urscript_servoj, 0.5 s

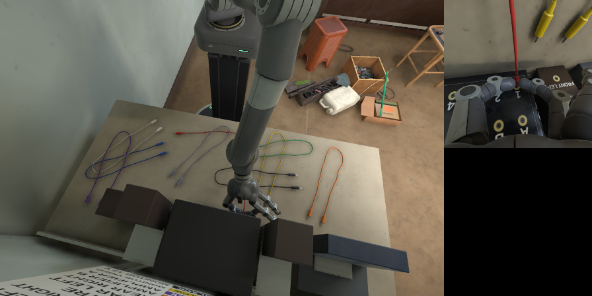R joints -33 63 -17 103 -19 -25 -25, 692 214 47, 54 19 -82, -3 98 21, 4, tips 0 -17 158, 30 123 158, 0 10 161, -30 126 155. Torso joints 898. Base. Camera 817 158 863, -42 -10 -90, -22 98 0
servoj([-0.5748, 1.0924, -0.2977, 1.7905, -0.3388, -0.4360, -0.4404])
rq_move(248)
set_thumb([0.000, -0.017, 0.158])
set_index([0.030, 0.123, 0.158])
set_middle([0.000, 0.010, 0.161])
set_ring([-0.030, 0.126, 0.155])
set_torso([0.898])
set_base([0.000, 0.000, 0.0000])

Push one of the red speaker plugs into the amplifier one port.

servoj([-0.5565, 1.0960, -0.2893, 1.7746, -0.3617, -0.4420, -0.4429])
rq_move(255)
set_thumb([0.000, -0.010, 0.154])
set_index([0.030, 0.122, 0.159])
set_middle([0.000, -0.003, 0.153])
